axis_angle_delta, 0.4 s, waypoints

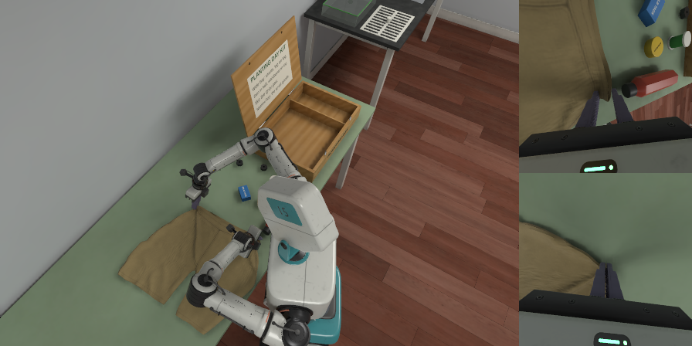R 528 -365 24, 22 10 -97, -41 -89 -18, 3. L 215 -212 32, -17 -43 -89, -40 -79 46, 30. Base. Camera 118 539 1621, 7 -58 -81, -99 -12 0

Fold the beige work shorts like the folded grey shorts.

right position: 0.0 0.0 0.0; rotation: -0.92 0.15 -0.37 0.1; gripper: 0.0
left position: 0.3 -0.1 3.6; rotation: 0.83 -0.52 0.22 1.2; gripper: 3.5
base: 0.0 0.0 0.0
